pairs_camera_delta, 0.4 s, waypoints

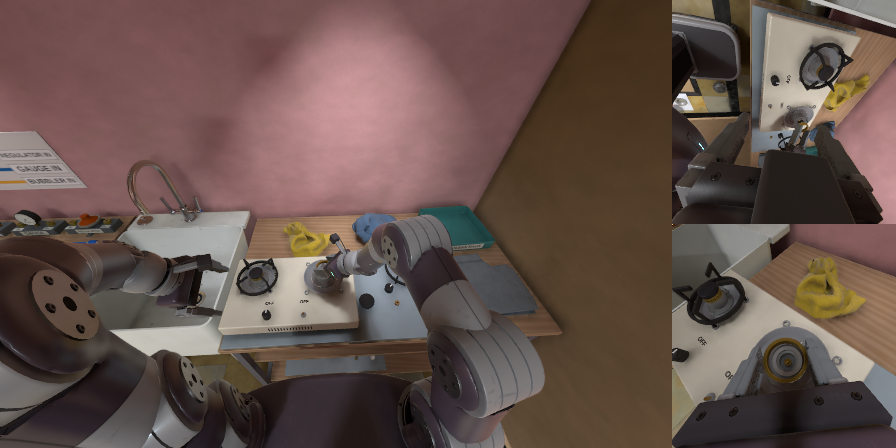R -43 147 800, -58 19 79, 61 -55 57, 58. L -287 161 542, 30 43 85, -8 -88 48, 94. Base. Camera 823, 0 -72 -69

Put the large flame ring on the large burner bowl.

R: position x=-4 y=+5 z=+9 rotation rx=+0.5 ry=-0.4 rz=+0.2 grip=-4 | L: position x=+1 y=+0 z=-1 | base forward=+0 left=+0 turn_left=+0.0
